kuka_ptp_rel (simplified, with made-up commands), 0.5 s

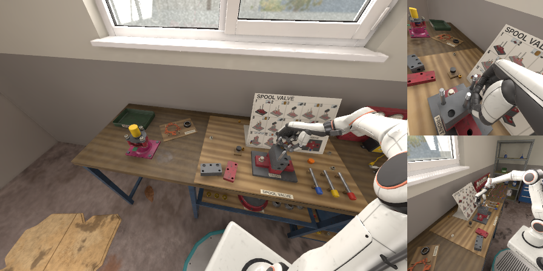R joints 5 24 92 20 87 -103, 588 126 142, -31 17 -93, 46 89 1, 0, tips 25 58 151, 27 74 154, 9 62 97, -14 58 87, -31 57 78. Torso joints 471. Base. Camera 6 202 688, 56 40 -73, 58 -82 0

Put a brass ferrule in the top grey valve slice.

PTP_REL {A1 0.78, A2 1.67, A3 -6.55, A4 -3.13, A5 5.13, A6 0.97}
SET_thumb({thumb_x -0.6, thumb_y -17.6, thumb_z 5.7})
SET_index({index_x -2.7, index_y 18.2, index_z 4.3})
SET_middle({middle_x -0.3, middle_y -0.3, middle_z 6.0})
SET_ring({ring_x 0.2, ring_y -2.3, ring_z 4.4})
SET_little({little_x 0.7, little_y -1.2, little_z 4.6})
